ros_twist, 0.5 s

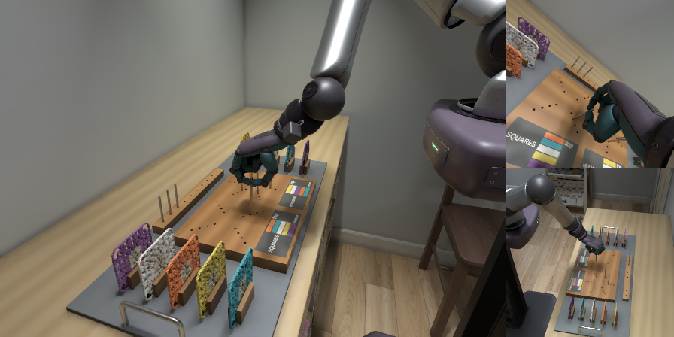R 473 51 109, 10 0 -100, 100 0 10, 0, tips 18 37 106, 20 53 107, 7 45 62, -10 43 55, -22 42 51. Base. Camera 277 588 421, 30 -85 -43, -94 -34 0

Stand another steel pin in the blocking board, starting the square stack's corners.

twist: {linear: {x: 0.006, y: -0.010, z: -0.014}, angular: {x: 0.00, y: 0.00, z: 0.00}}
gripper: {position: 0.000}
thumb: {thumb_x: 0.000, thumb_y: 0.000, thumb_z: 0.000}
index: {index_x: 0.000, index_y: 0.000, index_z: 0.000}
middle: {middle_x: 0.000, middle_y: 0.000, middle_z: 0.000}
ring: {ring_x: 0.000, ring_y: 0.000, ring_z: 0.000}
little: {little_x: 0.000, little_y: 0.000, little_z: 0.000}
cmd_vel: {linear: {x: 0.000, y: 0.000}, angular: {z: 0.000}}
